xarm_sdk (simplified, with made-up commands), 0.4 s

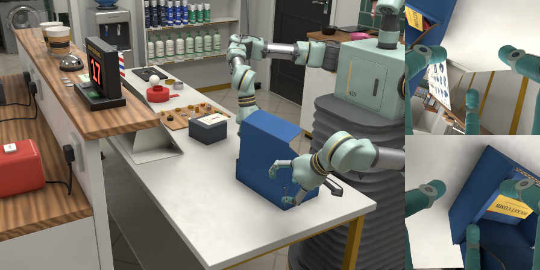R 479 -108 866, -3 29 -96, -11 95 29, 68, tips 0 -42 147, 37 21 146, -36 21 146. L 592 206 917, 8 -69 -72, 42 68 -60, 66, tips 0 41 147, 35 -20 146, -36 -21 146. Base. Camera 1263 981 1531, -43 -80 -42, -88 47 0
right.set_servo_cartesian([479.2, -107.9, 866.4, 163.1, 0.1, -173.5])
right.set_gripper_position(405)
right.move_thumb(0.0, -41.7, 147.1)
right.move_index(36.8, 21.0, 146.1)
right.move_middle(-35.7, 21.3, 146.2)
left.set_servo_cartesian([592.2, 205.9, 917.1, -140.1, 20.4, 164.2])
left.set_gripper_position(392)
left.move_thumb(0.0, 40.9, 147.0)
left.move_index(34.8, -20.3, 146.3)
left.move_middle(-35.6, -20.6, 146.3)
base.move(0.0, 0.0, 0.0)

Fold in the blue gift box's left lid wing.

right.set_servo_cartesian([477.4, -107.0, 858.2, 163.7, -0.2, -173.5])
right.set_gripper_position(407)
right.move_thumb(0.0, -41.3, 147.1)
right.move_index(36.6, 20.8, 147.1)
right.move_middle(-37.8, 20.2, 146.2)
left.set_servo_cartesian([547.9, 200.8, 916.8, -130.4, 23.6, 167.9])
left.move_thumb(0.0, 40.7, 147.0)
left.move_index(35.1, -20.6, 146.3)
left.move_middle(-35.6, -20.7, 146.2)
base.move(0.0, -0.1, 0.0)
